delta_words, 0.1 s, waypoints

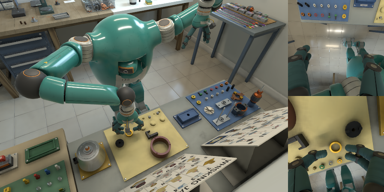R -64 682 425, 0 100 0, -99 0 -14, 40, tips 0 -29 129, 12 28 131, -12 28 130. L 273 435 803, 0 100 0, -89 0 -46, 126, tips 0 75 145, 12 -74 147, -12 -74 147. Base. Camera 709, 1 72 69, 100 -1 0

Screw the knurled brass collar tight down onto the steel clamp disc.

R right 4 down 17 ccw 3t500500500i500500500m500500500 L left 1 near 1 tipaway 0 B500500500
